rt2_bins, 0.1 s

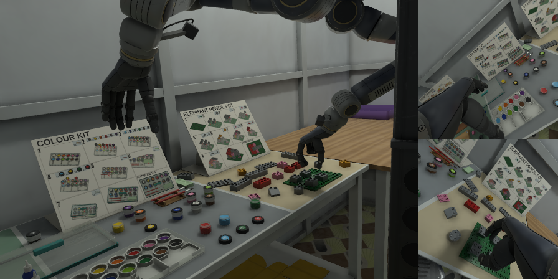R 185 -205 84, 0 0 -100, 95 -30 0, 40, tips 15 19 125, 23 75 126, 6 73 124, -10 40 66, -22 39 59. L 363 400 331, 0 0 -100, -95 30 0, 96, tips 15 12 123, 21 -106 124, 4 -106 125, -13 -107 122, -28 -104 102. Base. Camera -95 856 422, 53 -82 -21, -85 -52 -9

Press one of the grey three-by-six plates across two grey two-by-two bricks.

0 128 128 128 128 128 128 106 128 119 127 126 135 127 128 117 112 128 128 128 128 128 128 128 128 128 128 128 128 0 128 128 128 128 128 128 128 128 128 128 128 128 128 128 128 128 128 128
